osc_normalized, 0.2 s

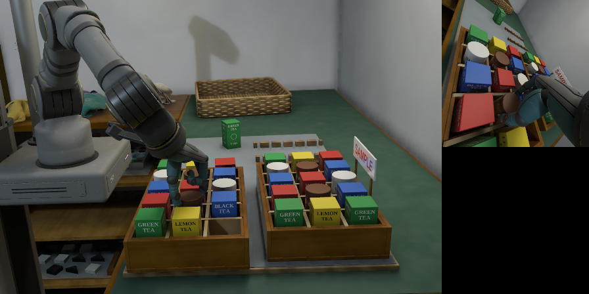R 395 -337 96, -3 -1 -100, 71 71 -2, 26, tips 13 13 105, 12 65 105, 6 38 54. Base. Camera 476 -1046 415, -3 95 -31, 100 2 -4

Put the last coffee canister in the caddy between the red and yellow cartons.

[0.000, 0.000, 0.000, 0.000, 0.000, 0.000, 0.38, -0.006, -0.038, 0.000, -0.006, 0.038, 0.000, 0.000, 0.000, 0.000, 0.000, 0.000, 0.000]
